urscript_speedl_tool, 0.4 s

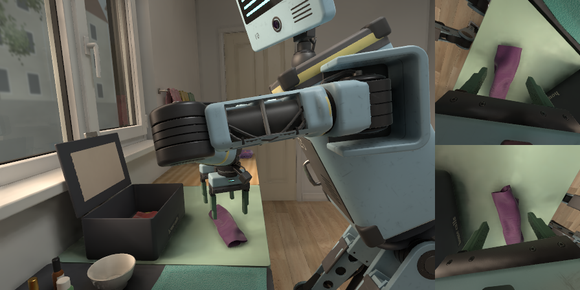R -12 304 870, 3 100 -9, 96 0 28, 84. L 20 304 737, -2 100 8, -96 1 -27, 84. Base. Camera 389, -1 14 99, 100 5 0

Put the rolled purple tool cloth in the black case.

speedl(in_tool([0.000, -0.001, 0.008, 0.00, 0.00, 0.00]), a=5) # right
rq_move(60) # right
speedl(in_tool([-0.001, -0.003, 0.007, 0.00, 0.00, 0.00]), a=5) # left
rq_move(60) # left
set_base([0.000, 0.000, 0.000])
